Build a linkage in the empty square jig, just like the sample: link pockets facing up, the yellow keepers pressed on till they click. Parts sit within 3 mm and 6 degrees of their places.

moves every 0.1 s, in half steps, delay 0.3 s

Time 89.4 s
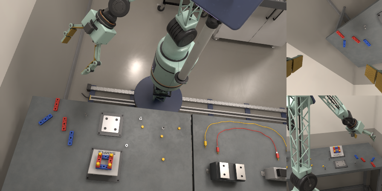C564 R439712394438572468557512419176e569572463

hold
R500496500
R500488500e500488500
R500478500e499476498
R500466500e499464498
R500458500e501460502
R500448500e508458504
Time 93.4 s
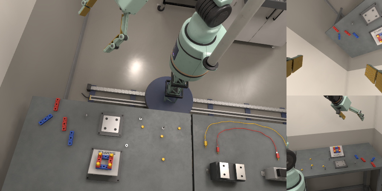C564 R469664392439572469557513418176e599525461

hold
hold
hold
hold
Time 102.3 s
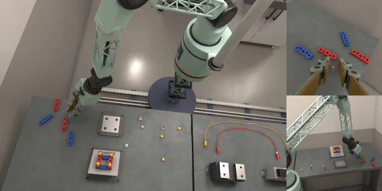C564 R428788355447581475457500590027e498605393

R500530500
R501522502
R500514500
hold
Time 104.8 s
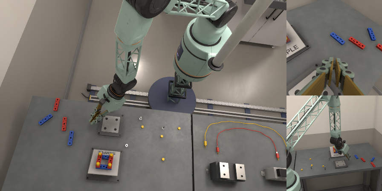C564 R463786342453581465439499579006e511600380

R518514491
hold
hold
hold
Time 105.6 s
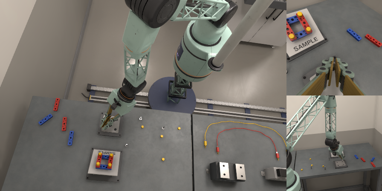C564 R476789337457581460432500573006e515602373

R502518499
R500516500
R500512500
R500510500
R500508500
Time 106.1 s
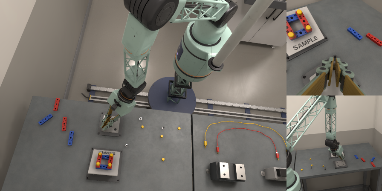C564 R476791337457581460432500573006e514604372

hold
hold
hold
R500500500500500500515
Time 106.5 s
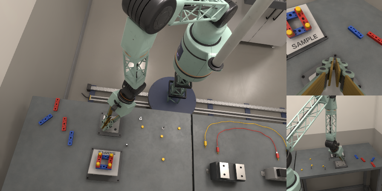C564 R476793337457581460432500573006e513607371

hold
hold
hold
hold
hold
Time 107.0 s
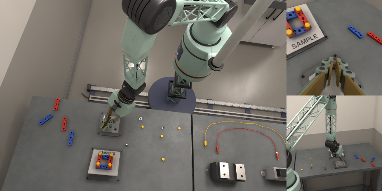C564 R476793337457581460432500573014e513607371

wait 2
R501476502
R503454500
R508446494502498499500
R520458483502496499505
R543476465502492499500
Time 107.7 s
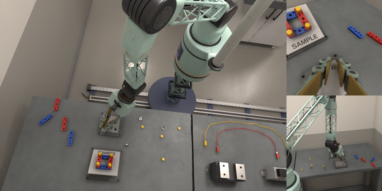C564 R476792337457581460432500573021e514605372

R568490451503486498500
R583502437503484498500
R588508434503482498500
R586512435500482497500
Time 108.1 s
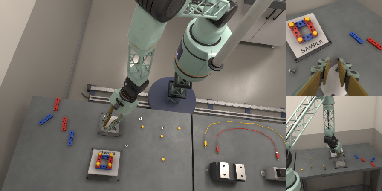C564 R481783333459581459430500571026e521596373

R578514441500484497500
R559520455500486497500
R537520472500490497500
R514514489
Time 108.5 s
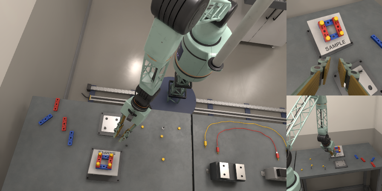C564 R500784320465583456422499562026e533596362

hold
hold
hold
hold
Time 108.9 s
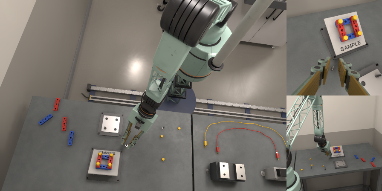C564 R508787313468584455418499557026e539599355

hold
R500512500
R500524497
R500532497
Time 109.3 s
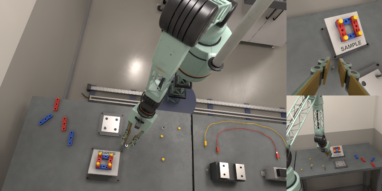C564 R508787313469583455418500557026e538599356

R500530500
R500522500
R500514500
R501506502
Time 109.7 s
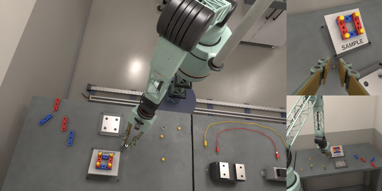C564 R508792313469584455418500557026e537603354

hold
hold
R500500500500500500474
hold
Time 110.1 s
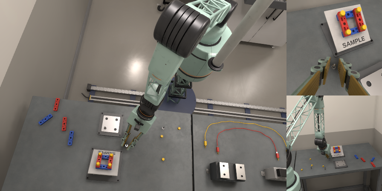C564 R509795313469583455417500556026e535607352

hold
hold
hold
hold
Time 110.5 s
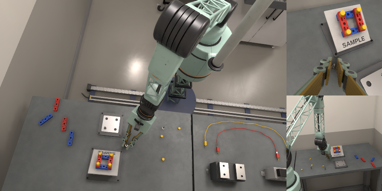C564 R508795313469583455417500557009e535607352

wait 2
R497484502
R492468509500502500500
R479460528502506499500
R463464548502510499500
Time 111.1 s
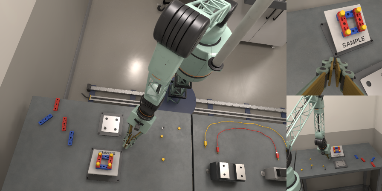C564 R508795313469583455417500557006e535607352

R450478563500512500500
R447488570500514500500
R449498566500514500500
R456502558501514502500
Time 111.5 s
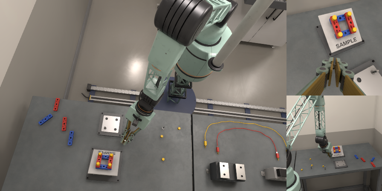C564 R504788319467584456420500560006e534599359

R469510541501510502500
R482516523501506502500
R492512509501504502500
hold
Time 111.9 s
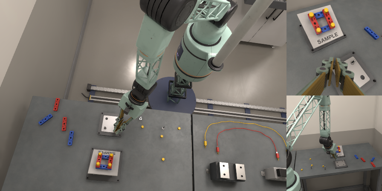C564 R493786333464584459426501567006e524598368

hold
hold
hold
hold
